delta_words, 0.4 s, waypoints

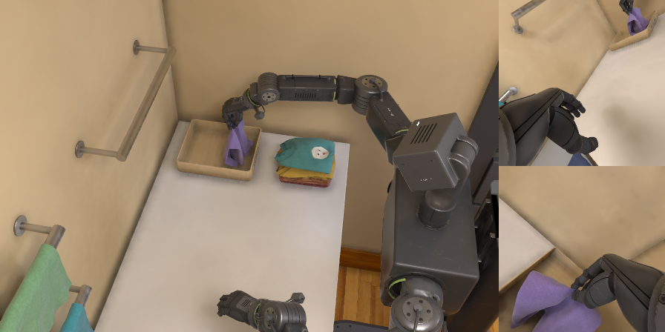R -59 1173 1221, -12 99 2, -97 -12 20, 0, tips 12 30 105, 21 39 104, 2 39 106, -10 38 102, -23 40 92. L -22 1150 566, -14 98 11, 76 18 -62, 45, tips 13 -10 104, 17 -67 105, 3 -68 105, -11 -68 102, -23 -70 92. Base. Camera 2121, 0 75 67, 100 0 0

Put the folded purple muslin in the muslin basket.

R left 74 down 71 away 14 tipaway 1 tipleft 5 open 1t502518493i495490496m502495497r500500500l500501500 L right 0t500501500i500500500r500500500l500500500 B500500500
